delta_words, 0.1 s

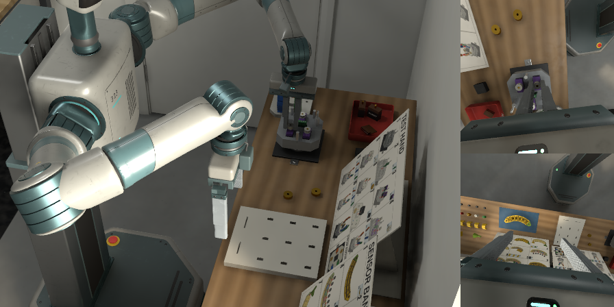R -13 1021 936, 0 100 0, 22 0 98, 128. L 165 1335 1550, 0 100 0, -97 0 22, 18. Base. Camera 1435, -1 68 73, 100 1 0

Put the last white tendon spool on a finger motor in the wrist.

R right 0 L down 6 tipaway 0 close 18 B500500500
